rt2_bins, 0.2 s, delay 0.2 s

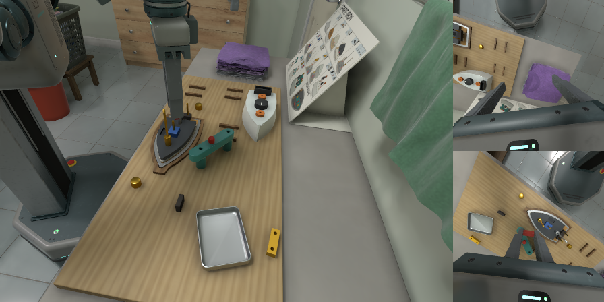R 428 -460 176, 0 -1 -100, -2 100 -1, 29. L 660 -14 263, 0 0 -100, 0 100 0, 128. Base. Camera 394 -882 448, 24 69 -68, 96 -28 6

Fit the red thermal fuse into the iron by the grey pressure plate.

0 123 145 102 128 128 107 255 128 128 128 128 128 128 0 128 128 128
